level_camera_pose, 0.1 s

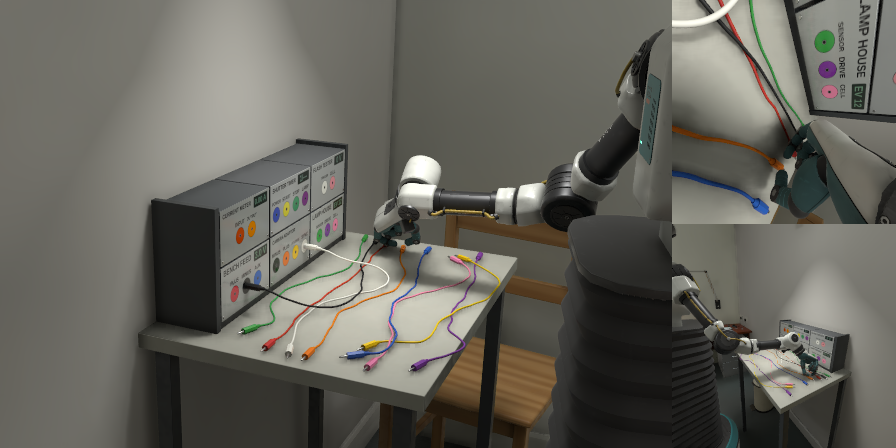R 162 606 1780, 40 79 47, -89 22 40, 8, tips 17 30 106, 18 63 108, 6 43 65, -10 41 58, -21 40 53. Base. Camera 621, 1 30 95, 100 -2 0
R540652695540579547411522540008t500500500i500500500m500500500r500500500l500500500 B500500500

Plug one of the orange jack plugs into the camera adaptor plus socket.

R541646695535576555408516536007t500501500i499500500m500500506r500499505l501498503
